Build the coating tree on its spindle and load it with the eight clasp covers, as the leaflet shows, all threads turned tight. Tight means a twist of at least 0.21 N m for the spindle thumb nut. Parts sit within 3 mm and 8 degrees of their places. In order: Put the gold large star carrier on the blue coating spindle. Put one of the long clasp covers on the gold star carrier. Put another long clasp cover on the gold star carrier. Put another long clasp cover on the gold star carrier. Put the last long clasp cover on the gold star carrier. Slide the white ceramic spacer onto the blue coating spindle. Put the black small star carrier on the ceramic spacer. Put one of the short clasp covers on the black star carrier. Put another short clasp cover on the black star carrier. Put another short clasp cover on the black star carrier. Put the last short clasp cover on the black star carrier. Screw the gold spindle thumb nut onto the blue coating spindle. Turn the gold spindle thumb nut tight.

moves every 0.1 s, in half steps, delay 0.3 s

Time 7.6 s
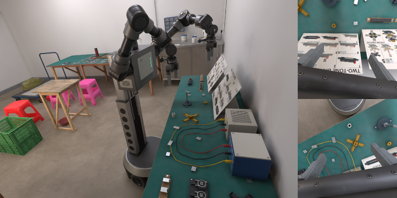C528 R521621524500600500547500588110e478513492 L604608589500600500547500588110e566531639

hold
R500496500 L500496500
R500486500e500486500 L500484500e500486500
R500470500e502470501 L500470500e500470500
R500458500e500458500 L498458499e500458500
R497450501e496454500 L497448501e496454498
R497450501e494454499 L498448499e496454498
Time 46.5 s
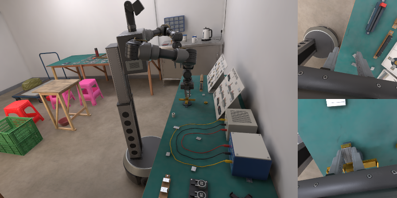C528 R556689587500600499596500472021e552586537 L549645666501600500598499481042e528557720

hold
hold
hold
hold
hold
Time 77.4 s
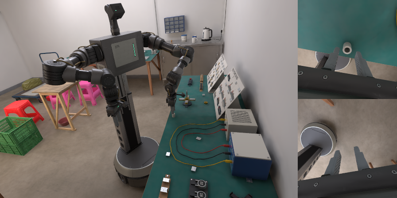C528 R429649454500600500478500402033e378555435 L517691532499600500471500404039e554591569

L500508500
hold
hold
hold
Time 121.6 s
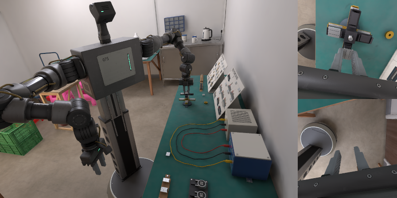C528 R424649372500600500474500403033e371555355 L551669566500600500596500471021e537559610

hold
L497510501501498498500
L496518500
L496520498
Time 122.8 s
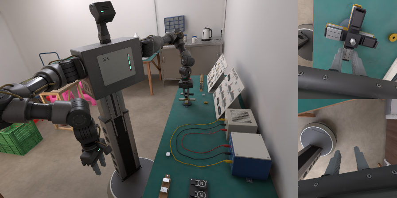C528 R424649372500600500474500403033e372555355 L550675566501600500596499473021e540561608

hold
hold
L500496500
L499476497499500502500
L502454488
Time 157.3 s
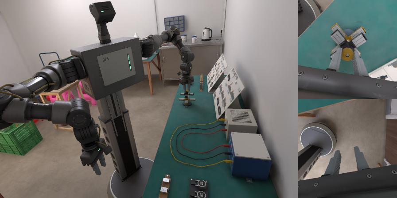C528 R424649372500600500474500403033e371555355 L553669574500600500598500518027e534554612

L503498499500612500500
L503498499500612500500e500496500
L503498499500612500500
L503498499500612500500
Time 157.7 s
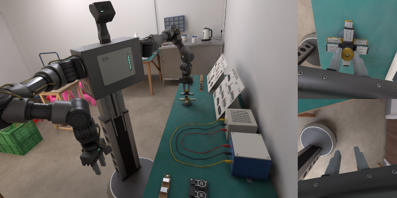C528 R424649372500600500474500403033e372555355 L552669574500600500579500439027e535553611

L503498499500612500500
L504498497500612500500e504496497
L504498497500612500500
L504498497500612500500
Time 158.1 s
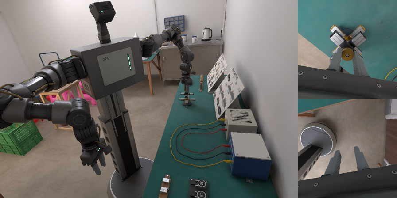C528 R424649372500600500474500403033e372555355 L552669575500600500509500400027e536552610

L504498497500612500500e500498500
L504498497500614500500
L505498496500614500500
L503498495500612500500
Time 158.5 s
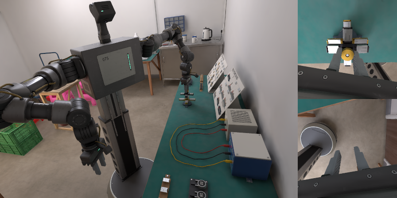C528 R424649372500600500474500403033e372555355 L552669575500600500433500426027e537551610

L503498495500612500500e504498497
L502498496500604500500
L502498496500586500500
L502498496500556500500
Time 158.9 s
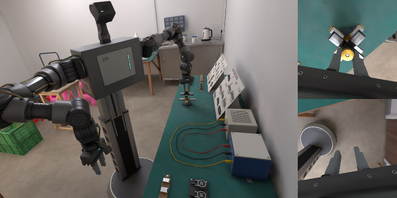C528 R424649372500600500474500403033e372555355 L553669575500600500400500500027e538550609

L500496496500526500500
hold
hold
hold
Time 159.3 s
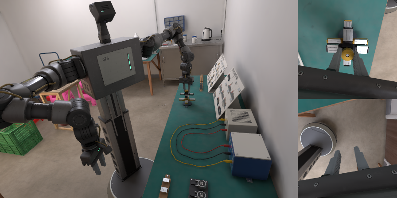C528 R424649372500600500474500403033e372555355 L553669575500600500414500552027e538550609

L500496496500498500512
hold
hold
hold
L500500500
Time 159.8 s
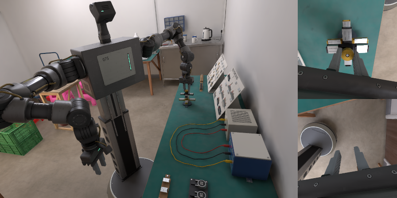C528 R424649372500600500474500403033e372555355 L553669575500600500415500553031e538550609

hold
L499500502499486502500
L499500502499458502500e492506507
L500500500500430500500
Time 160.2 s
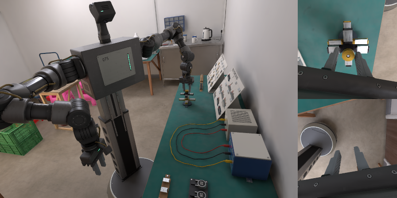C528 R424649372500600500474500403033e371555355 L553669574500600500415500552039e538550609

L500500500501406498500
L500500500500392500500
L500500500500388500500e495504504
L500500500500388500500
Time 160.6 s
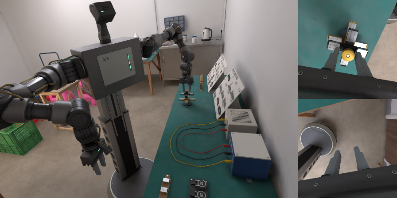C528 R424649372500600500474500403033e371555355 L553669574500600500400500507039e537550609

L500500500500388500500
L498500499500388500500e495506504
L498498499500388500500
L500498500500388500500
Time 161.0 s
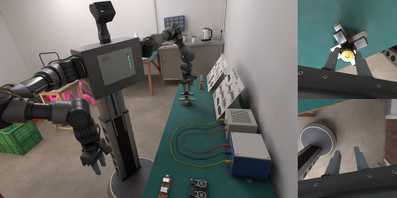C528 R424649372500600500474500403033e372555355 L553669575500600500427500431039e537551610

L499500502500388500500e496504503
L500500500500388500500
L500500500500388500500e496506503
L500500500500388500500
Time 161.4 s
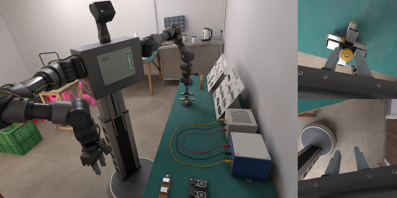C528 R424649372500600500474500403033e372555355 L553669574500600500502500400039e536552611

L500500500500388500500e496510503
L500500500500388500500
L500500500500388500500
L500500500499388502500e496506503
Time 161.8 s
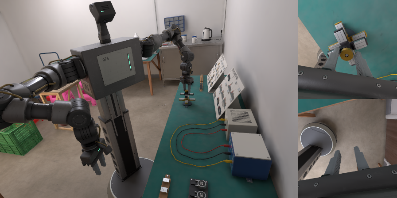C528 R424649372500600500474500403033e372555355 L553669574500600500575500434039e535553612

L500500500499388502500
L500498500500388500500e496508503
L500498500502388501500
L500500500500388500500e496508503
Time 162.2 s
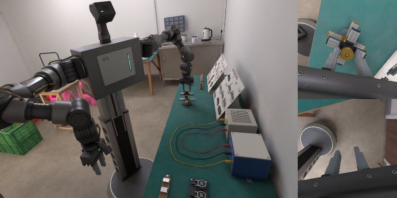C528 R424649372500600500474500403033e371555355 L553669574500600499599500511039e534554612

L500500500500388500500
L500500500500388500500e493508505
L500500500500386500500
L500500500500396500500
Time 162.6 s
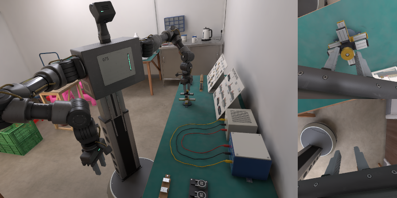C528 R424649372500600500474500403033e371555355 L553669574500600500559500581039e533555613

L500500500500414500500e493506505
L500500500500444500500
L500500500500474500500
hold
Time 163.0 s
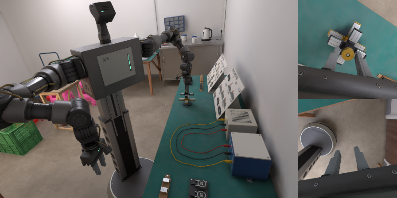C528 R424649372500600500474500403033e371555355 L553669574500600500488500599039e532556613

hold
L500500500500500500461
hold
hold
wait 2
